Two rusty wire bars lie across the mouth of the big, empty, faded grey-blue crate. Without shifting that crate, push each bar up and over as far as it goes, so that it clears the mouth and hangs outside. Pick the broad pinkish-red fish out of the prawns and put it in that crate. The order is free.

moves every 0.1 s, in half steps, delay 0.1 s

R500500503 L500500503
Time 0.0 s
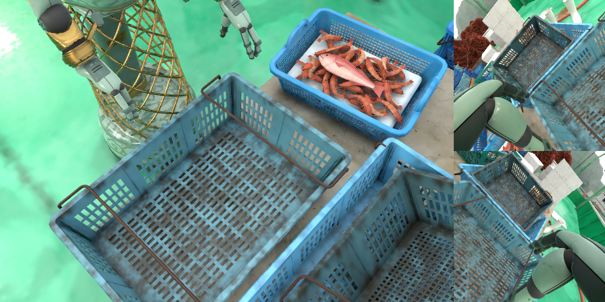C559 R439666377500600500571500430081t513490603i518589604m503590605e405574412 L503672423500600500429500570081t513510603i518411604m503410605e476582468

Le513502502
Le535504512
Le554508520
Le565514526
Le571522527
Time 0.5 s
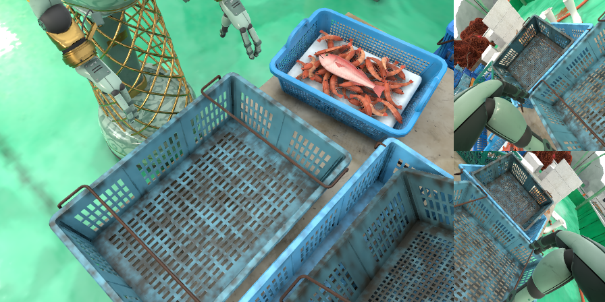C559 R439666377500600500571500430081t513490603i518589604m503590605e405575412 L503672423500600500429500570081t513510603i518411604m503410605e486583473

L498500503e574532530
Le574542530
Le570552529
Le562558526
Le556564524
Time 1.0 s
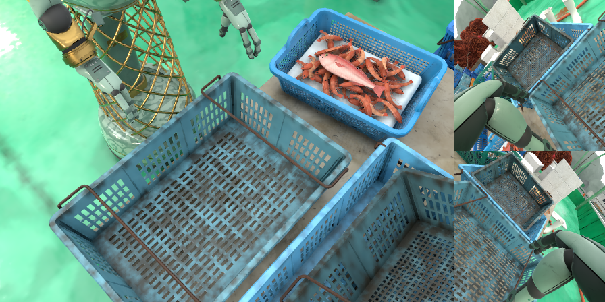C559 R439666377500600500571500430081t513490603i518589604m503590605e405575412 L503672423500600500429500570081t513510603i518411604m503410605e505595481

Le548568521
Le541572519
R498498499499500502500 L498500499501500498500e528564509
R497500491494500505500 L493498493505500493500e505532486
R498500479489500509500 L484496481510500490500
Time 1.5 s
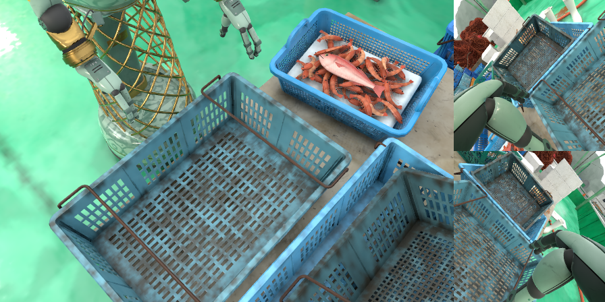C559 R439666376498600498571500430081t513490603i518589604m503590605e406575412 L502672423502600502429500570081t513510603i518411604m503410605e513610484

R497500462481500516500 L471492468516500484500
R497500452478500521500 L463488459522500479500
R498502447476500524500 L459486454524500476500
R496502446475500526500 L459488454525500474500
R497500449473500525500 L462488457524500476500
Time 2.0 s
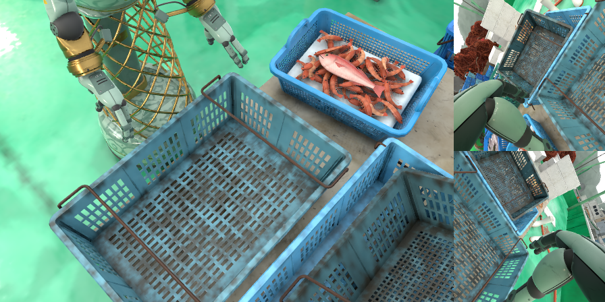C559 R438666364481596481571501430081t513490603i518589604m503590605e418577415 L495669413519596520429500570081t513510603i518411604m503410605e502607467

R499500456475500522500 L466490462520500478500
R501500467481498516500 L473492472514500483500
R500498478488498511500 L483494483510500490500
R499498492 L492498494
hold
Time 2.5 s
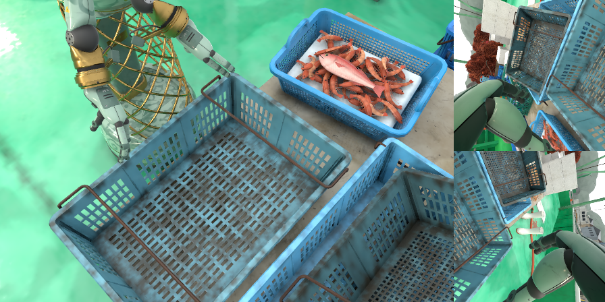C559 R437666353466588465572500430081t513490603i518589604m503590605e432585419 L488667405534587535428500570081t513510603i518411604m503410605e483610453

L500500503
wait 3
R499500504 L499498504
hold
R499498504 L501500506
hold
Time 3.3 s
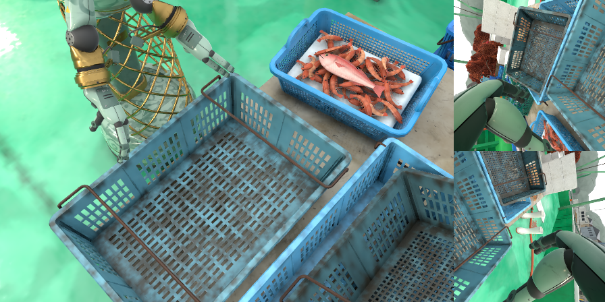C559 R437666353466588465572500430081t513490603i518589604m503590605e432585419 L488666405534588535428500570081t513510603i518411604m503410605e483609453

hold
hold
R500502503 L498502503
R500508503e505512496 L498508503e501514498
R499514502e502520497 L500514503e501524498
R499522502e501526496 L500522503e501528498
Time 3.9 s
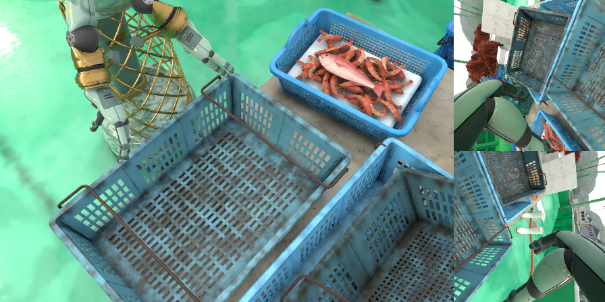C559 R437667353466588465572500430081t513490603i518589604m503590605e433587419 L488668405534588535428500570081t513510603i518411604m503410605e483612453

R500528503e501532496 L500530503e498534499
R500536503e501540496 L499536504e498540499
R500542503e502546497 L499542504e498546499
R500548503e505550493 L500548503e500550497
R500550503e507552493 L500552503e498552496
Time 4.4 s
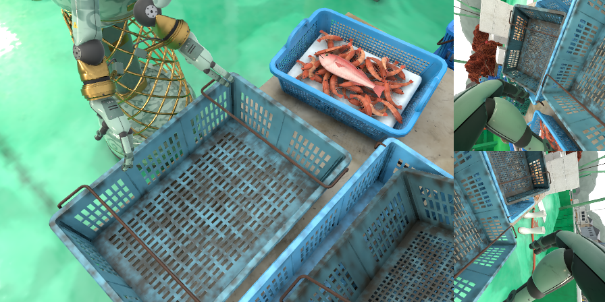C559 R437677353466588465572500430081t513490603i518589604m503590605e433598418 L488678405534588535428500570081t513510603i518411604m503410605e483622453

R499544502e503548495 L499546502e498548496
R498542503e501546496 L499542502e498546499
R498540503e501544496 L499540504e498546499
R500540503e501544496 L499540504e500544500
R500540503e501544496 L500540503e498544499
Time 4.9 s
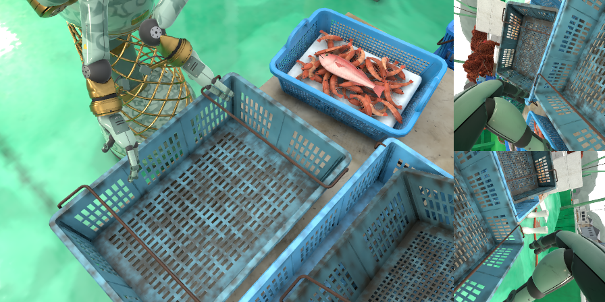C559 R437690353466588465572500430081t513490603i518589604m503590605e434610418 L488690405534588535428500570081t513510603i518411604m503410605e483634453

R500542503e502546494 L500542503e498546499
R499540502e501544496 L500540503e498546499
R499540502e501546496 L500542503e498546499
R500540503e500544497 L500540503e498546499
R500542503e501546496 L500542503e498546499
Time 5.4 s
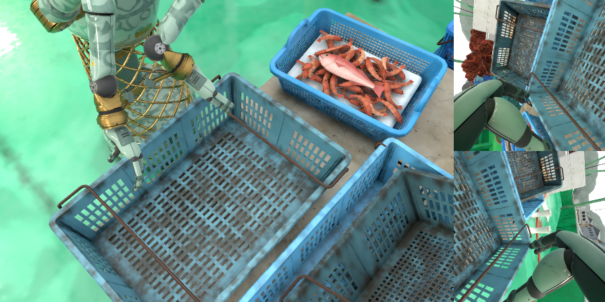C559 R437701353466588465572500430081t513490603i518589604m503590605e434621418 L488702405534588535428500570081t513510603i518411604m503410605e483645453

R499540502e501544496 L500540503e498546499
R499542502e502546497 L499542502e500546497
R500540503e502544497 L499542502e498546499
R500538503e501542496 L500540503e498544499
R499538502e501542496 L500538503e500542500
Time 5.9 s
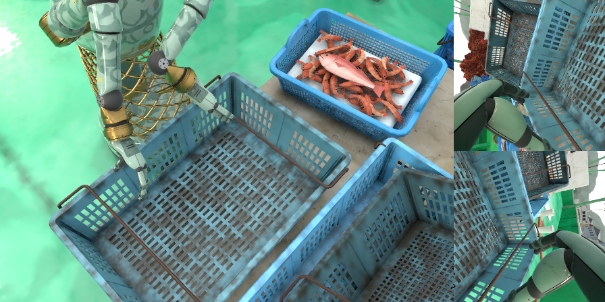C559 R437713354466588465572500430081t513490603i518589604m503590605e434632418 L488713405534588535428500570081t513510603i518411604m503410605e483657453

R499542502e501544496 L500540503e498544499
R500540503e500544497 L500540503e498546499
R500540503e500544497 L499542502e498546499
R499542502e502546497 L498542503e498546499
R499542502e502546497 L500542503e500546500
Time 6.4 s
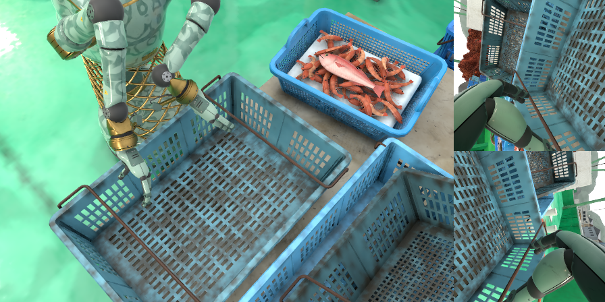C559 R437724354466588465572500430081t513490603i518589604m503590605e434644418 L488725405534588535428500570081t513510603i518411604m503410605e483668453

R500540503e500544497 L500540503e500546500
R500542503e501546496 L500542503e498546499
R499544502e503546495 L500544503e498548499
R500540500e501544496 L499540502e498546499
R502540501e500544497 L499540502e498544499
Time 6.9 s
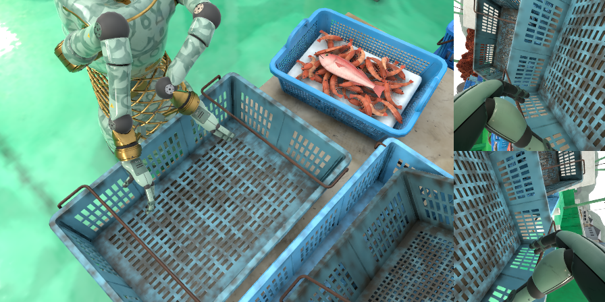C559 R437736354466588465572500430081t513490603i518589604m503590605e434656418 L488736405534588535428500570081t513510603i518411604m503410605e483680453

R500542503e502546497 L500544503e498546499
R499540502e502544497 L500542503e498546499
R499538502e500542497 L500540503e498544499
R499536502e498540499 L499536502e500542500
R499530502e496536499 L499530502e500540500
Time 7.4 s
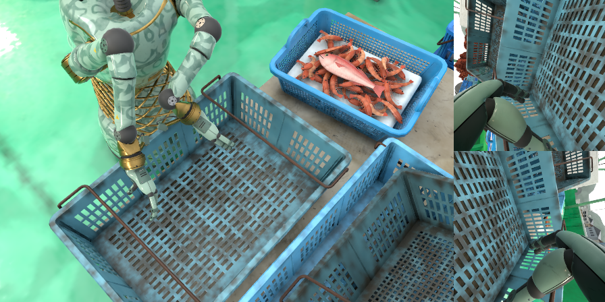C559 R437747354466588465572500430081t513490603i518589604m503590605e433667418 L488748406534588535428500570081t513510603i518411604m503410605e483691453

R500522500e496530499 L500524503e500532500
R502516501e498520499 L500516503e498522499
R500508503e502512497 L499508502
Re503506495
hold
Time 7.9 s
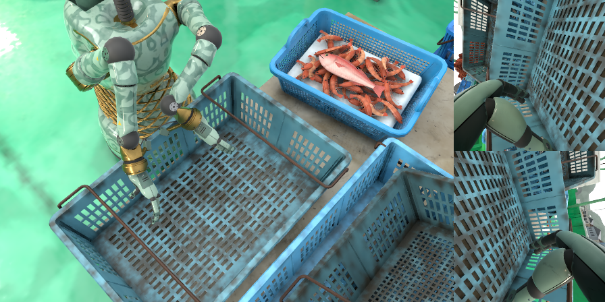C559 R437752354467588465572500430081t513490603i518589604m503590605e433671419 L488752406534588535428500570081t513510603i518411604m503410605e483695453

hold
hold
R488500489498500503500 L512502514502500497500
R476502476494500505500 L528502527506500495500
R466502462493500507500 L541500539507500493500
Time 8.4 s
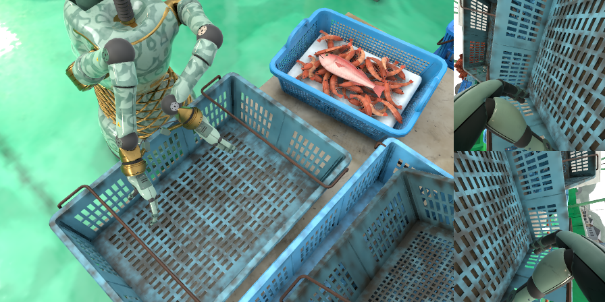C559 R434752351465586464572500430081t513490603i518589604m503590605e433672417 L491752408535586536428500570081t513510603i518411604m503410605e485695454

R460498455492500509500 L546494546508500491500
R464480460492500509500 L539474539507500493500
R472462471494500505500 L528452527505498493500
R479442481 L518436520498494496500
R485432487501500498500 L516428519493490500500
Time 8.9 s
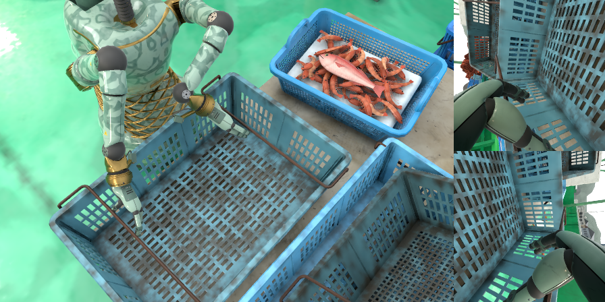C559 R426745341460582460572500430081t513490603i518589604m504590605e426669412 L500743417540583540428501569081t513510603i518411604m504410605e492687461

R479430481503500495500 L524432524487486501500
R469434471508502491500 L532442532482482502500
R461444461511502488500m499500500 L540458537481478503500m499500500
R454456454511500488500 L545470541481478503500m499500500
R449472447512500489500m499500500 L547486545481480503500m499500500
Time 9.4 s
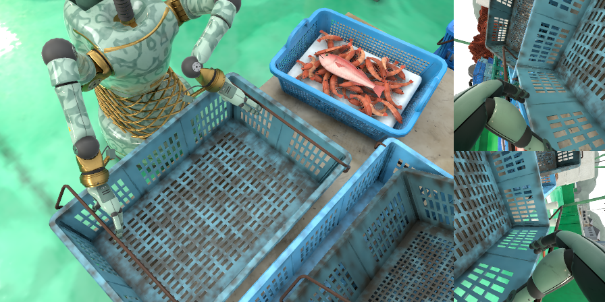C559 R417729332467588467572500430081t513490603i518589604m504590605e396662407 L509729425531589532417509555081t513510603i518411604m504410605e499679474

R446486445514500488500 L548498546481480503500e539508552
R446502445512500486500 L550510544482478505500
R447506451511502488500 L548516543484478506500t500499500i500501500m500501500
R463478477508502491500 L552512541483478503500
R483444503 L557504540482478502500t500498500i500501500m500502500
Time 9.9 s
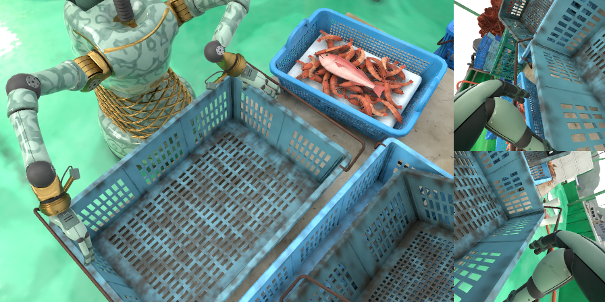C559 R405728320477595477571501430081t513490603i518589604m503590605e380675396 L520731435522595523408513538081t513510603i518412605m503411605e507681485

R497438515 L561498542482476502500t500500501
R500456514 L564494542483476500500t500499500
R500478507 L564494542484476499500
L564492542484476499500t500498501i500501501m500502500
L566492541483474500500
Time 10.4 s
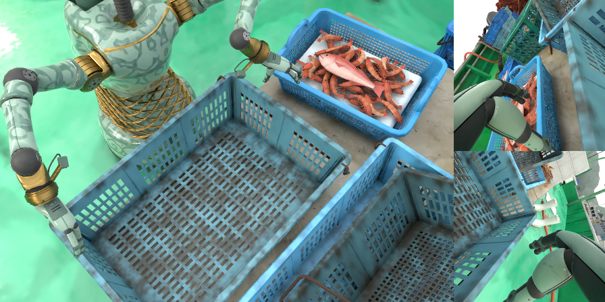C559 R404716322478595477571500430081t513490603i518589604m503590605e379673399 L537730446518598511402516514081t513509603i518412604m503412605e512684499

R500500503 L567494544481474499500t500500501i500503501m500501500
L567494544481474499500t500496501i500505501m500501500
L567492544481474499500t500499500i500502500m500502500
L570492546481474499500t500493502i500503501m500504501
L570494546481474499500t499500500i500499500m500501500e507522522
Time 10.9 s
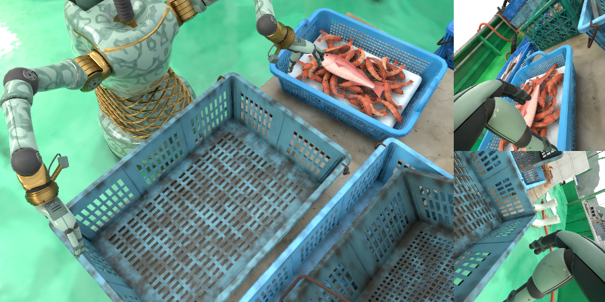C559 R404716322478595477571500430081t513490603i518589604m503590605e379673399 L558728458516599496402515484076t513505605i518416606m503415605e514689511

L570494546480472501500m500501500
L572494547480472501500t500501499i500501499m500501499
L573498546480472498500t500495501i500503501m500502500
L573504546480472498500t500499500i500501500
L570518546480472498500t500494501i500503501m500503501
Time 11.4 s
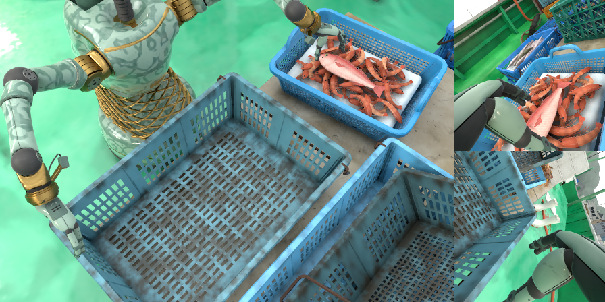C559 R404716322478595477571500430081t513490603i518589604m503590605e379673398 L578727470518597482410509457071t513502605i518417606m503418605e515693513

L567536544480472498500t500501499i500500499m500501500
L559554538481474499500i500497498
L549564531484478499500t500503499i500495498
L534558521488484499500i500496498
L521542512493490500500i500496498
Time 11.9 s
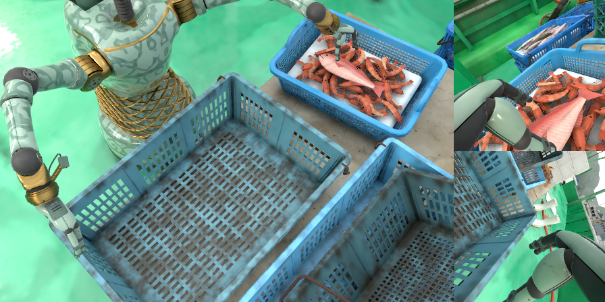C559 R404716322478595477571500430081t513490603i518589604m503590605e379673398 L592739479523593472421501439070t513502605i517421607m503419605e517698511

L507522505
L500506503498498499500t500497500i500494498m500501500
Lt500490501i500498500m500503500
L497500500t500501500i500497498m500499500
Lm500499500
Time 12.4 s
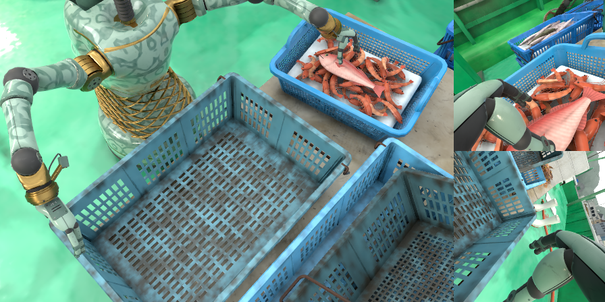C559 R404716322478595477571500430081t513490603i518589604m503590605e379673399 L594743480524592470423499436065t513497605i517419607m503420605e518701509

Li500499499m500498500
hold
hold
L498500499
L497500498
hold
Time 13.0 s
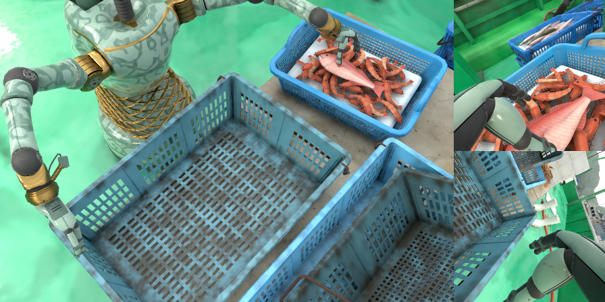C559 R404716322477595477571500430081t513490603i518589604m503590605e379673398 L594743479524592470423499436072t513503605i517418606m503418605e518701509

hold
hold
L503516500502500501500
L505532496
L507546493502500501500
L508552491502500501500
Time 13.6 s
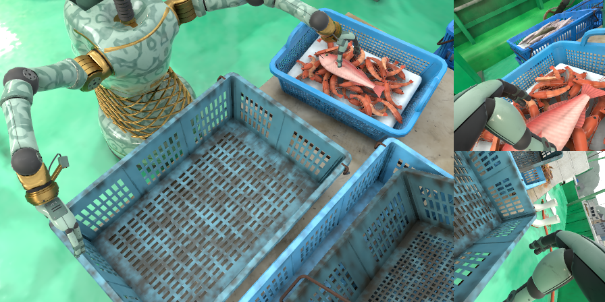C559 R404716322477595477571500430081t513490603i518589604m503590605e379673398 L595747479523593471423499436072t513503605i517418606m503418605e518703507

L507546493
L505538493
L503528495
L502520497
L500510497
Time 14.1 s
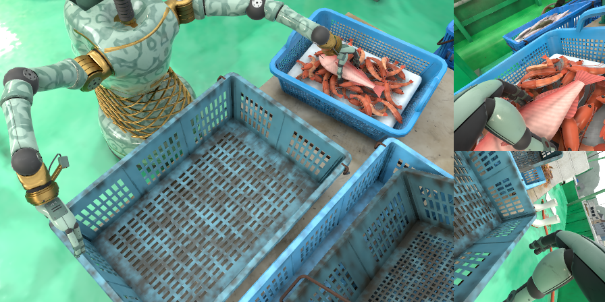C559 R404716322478595477571500430081t513490603i518589604m503590605e379673399 L597759476523593472423499436072t513503605i517418606m503418605e519711498

L497504500
hold
Lt500496500i500503500m500504500
Lt500489500i500511500m500512500
Lt500489500m500512500
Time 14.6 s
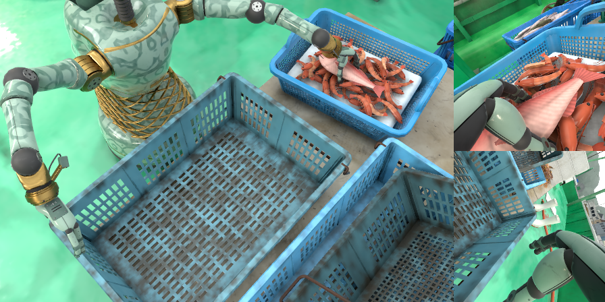C559 R404716322478595477571500430081t513490603i518589604m503590605e379673399 L597760476523593472423499436068t513501605i517420606m503420605e519711498

Lt500499500i501498500m500499500
Lt500495501i500501501m500496500
Lt500489501i500506501m500498500
Lt501486501i500510501m500503500
L497496500
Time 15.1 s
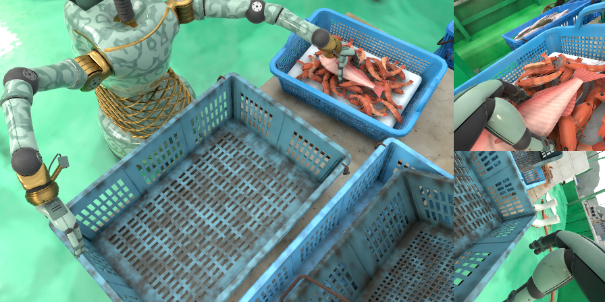C559 R404716322478595477571500430081t513490603i518589604m503590605e379673399 L597760476523593472423499436061t513497605i517422606m503425605e519711498

L497492500t501487500i500511500m500503500
L497490500i500512500
L496490502t501488499
L496490502t501488499m500502499
L496490502
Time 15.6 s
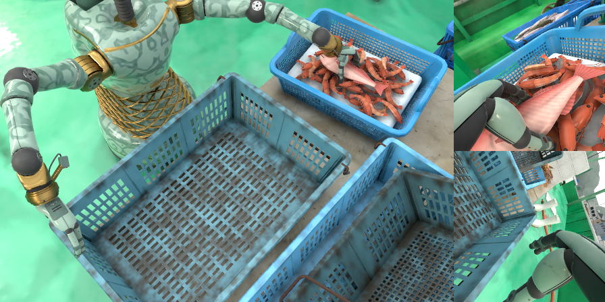C559 R404716322477595477571500430081t513490603i518589604m503590605e379673399 L597758476523593472423499436056t512494605i518423606m503428605e519710498

L494488501
L496488502
L496488502
L496490499
L496490502
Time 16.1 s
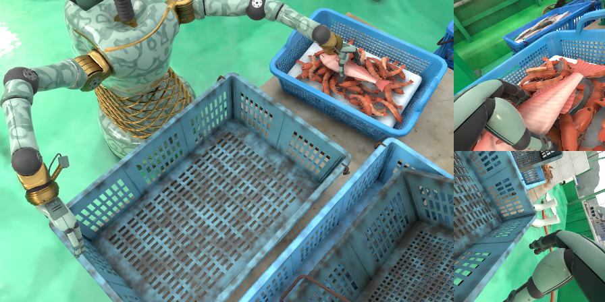C559 R404716322477595477571500430081t513490603i518589604m503590605e379673399 L597756476523593471423499436055t512494605i518423606m503429605e519708499

L496490502t502488500i499511500
L496488502
L496488499
L496490499
L496490502
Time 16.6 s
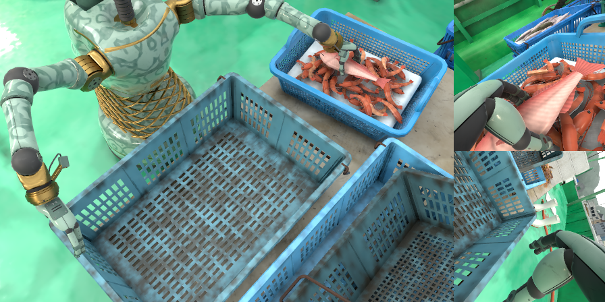C559 R404716322477595477571500430081t513490603i518589604m503590605e379673399 L597754476523593472423499436055t512494605i518424606m503429605e519707500

L496490502
L496490502
L494490501
L494490501
hold
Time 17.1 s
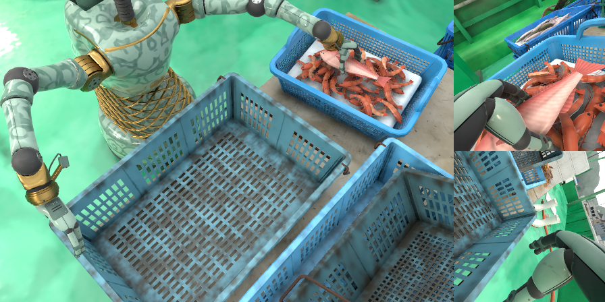C559 R404716322477595477571500430081t513490603i518589604m503590605e379673399 L597752476523593472423499436055t512494605i518424605m503429605e519706501

L497496500
hold
Lt503488499i499511500
L496494502
L494480501
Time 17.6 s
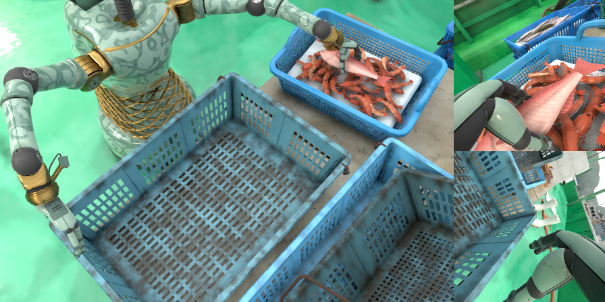C559 R404716322477595477571500430081t513490603i518589604m503590605e379673399 L597751476523593472423499436055t513494605i518424605m503429605e519706500

L491462499
L482438495
L472418491
L462408481501506498500
L455410471502512501500
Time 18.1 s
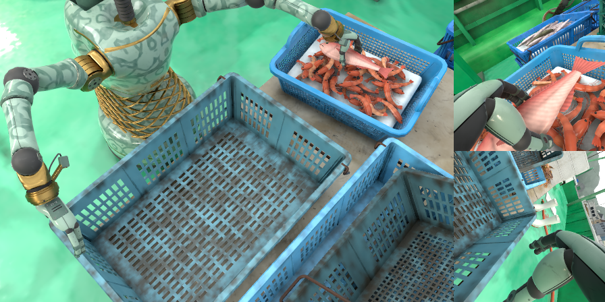C559 R404716322477595477571500430081t513490603i518589604m503590605e379673399 L593736474523593472423500436055t514494604i517424605m503429605e517697505

L445426457502518501500
L438446442502524501500t500488500m501500500
L431466435503528500500e495488507
L425482429502530501500e497494500
L424494427502530501500
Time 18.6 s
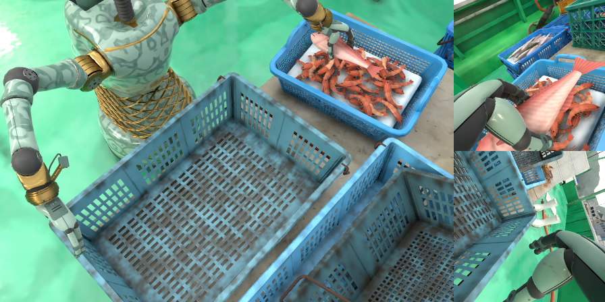C559 R404716322477595477571500430081t513490603i518589604m503590605e379673399 L576721460517594469412501453055t513494605i517424605m504429605e515690508

L424500427502530501500
L424500427502530501500
L422500426502530501500
L423500425502528501500
L425500426500528503500
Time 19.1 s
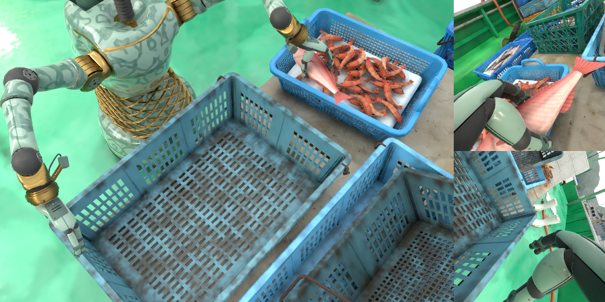C559 R404716322477595477571500430081t513490603i518589604m503590605e379673399 L556721440509594468402502479055t513494605i517424605m504429605e514687502

L425500429500530503500
L425500429502530501500
L425500429502528501500
L425500429502528501500
L425502429502530501500
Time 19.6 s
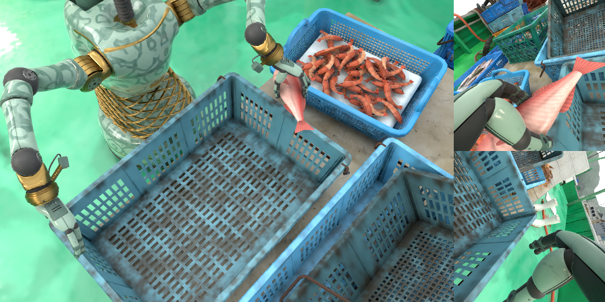C559 R404716322477595477571500430081t513490603i518589604m503590605e379673399 L537721422501595469400502503055t513494605i517424605m504429605e511684493

L427508430500530500500
L431522435499528502500
L437540439502526501500e488526448
L448560449502524501500
L457574460500522500500
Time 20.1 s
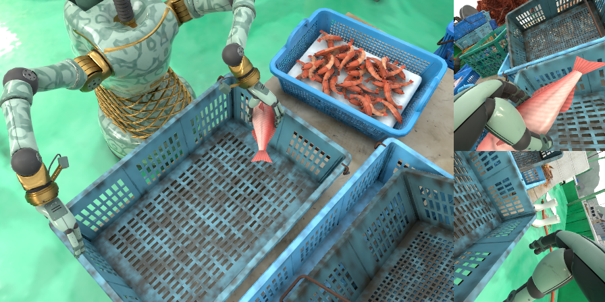C559 R404716322478595477571500430081t513490603i518589604m503590605e379673399 L516728401492596472405501531055t513494605i517424605m504429605e506688476

L472584473500516500500
L481590482500512500500
L486590488500510500500
L487586491500510500500
L487584491500510500500
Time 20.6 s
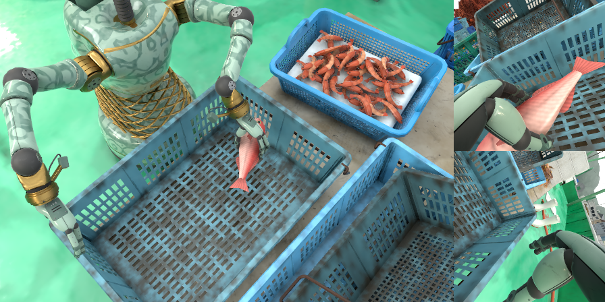C559 R404716322478595477571500430081t513490603i518589604m503590605e379673399 L509752395488596474410500544055t513494605i517424605m504429605e506699470

L489582492500508500500
L490578493500506500500
L493572495500506500500
L497560498
L499546502
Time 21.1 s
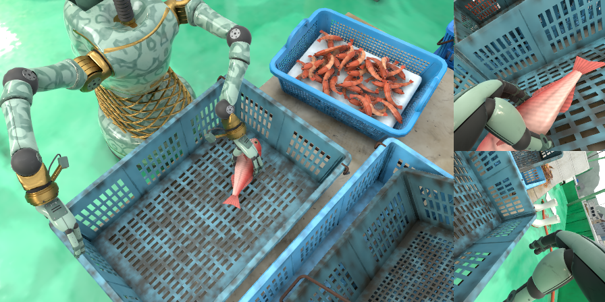C559 R404716322478595477571500430081t513490603i518589604m503590605e379673399 L507773392486596475413500550055t513494605i517424605m504429605e504709466

L500532503t502488500e495534497
L500524503t502491500i499508500m500501500e495524497
L500514503t501497500i500503500e495512497
Lt500501500i500499500m500499500
Lt499502500i500498500m500497500
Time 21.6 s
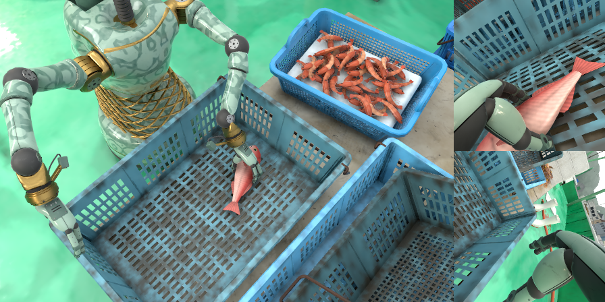C559 R404716322478595477571500430081t513490603i518589604m503590605e379673399 L507781392486596475413501550056t513495605i517423605m504429605e503716465

Lt500503500i500497500m500496500
Lt500503500i500496500m500494500
Lt500508500i500495501m500487501
Li500495500m500487501
Lt500504500i500499500m499488500
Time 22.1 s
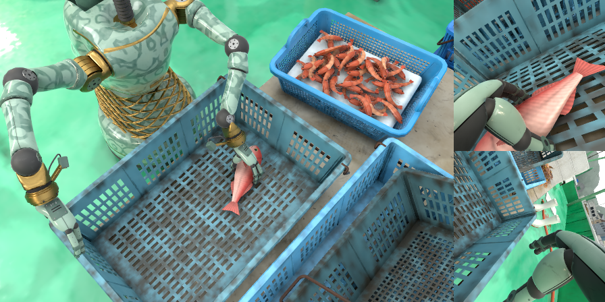C559 R404716322478595477571500430081t513490603i518589604m503590605e379673399 L507781392486596475413500550072t513502605i518416606m504421605e503716465

Li500502500m499492500
L500498503t500505499i500495498m499489499
L499486502t500506498i500491497m500490499
L499468502t500505499m500497500
L499446504i500495498m500504500
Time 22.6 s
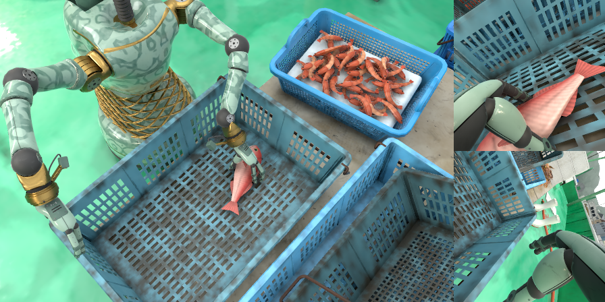C559 R404716322478595477571500430081t513490603i518589604m503590605e379673399 L507779392486596475413500550081t513509604i517414605m503404604e503713465

L499426504m500506501
L497414508
L498408513
L498404513
L498404513e504454522
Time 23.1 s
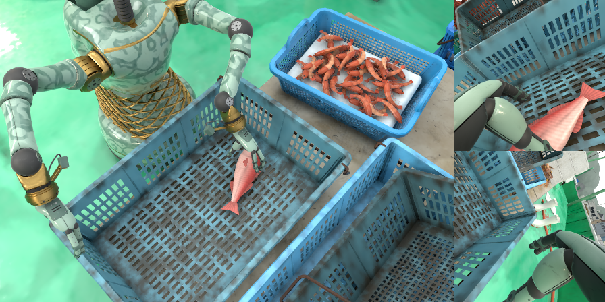C559 R404716322478595477571500430081t513490603i518589604m503590605e379673399 L506758394486596475413500550081t513511603i517414605m503410605e506698470

L497404515e502460521
L497406515
L498410513
L496418512
L498438510
